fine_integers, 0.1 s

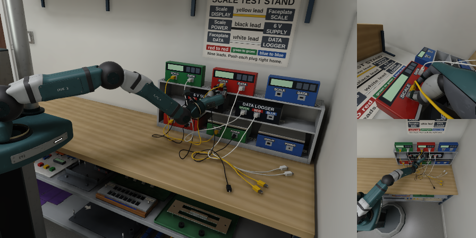R 549 684 288, -5 90 44, 100 3 4, 2, tips 16 34 124, 16 59 125, 7 45 63. Base. Camera 870 -453 584, -39 84 -37, 90 44 5
54923,68445,28781,-8250,-9035,-13809,241,1599,3417,12423,1568,5853,12537,681,4463,6323,0,0,0

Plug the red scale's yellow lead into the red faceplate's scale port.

54835,68825,28746,-8258,-9087,-13773,551,1504,2819,12374,1529,6566,12489,581,4397,6987,-4,0,13
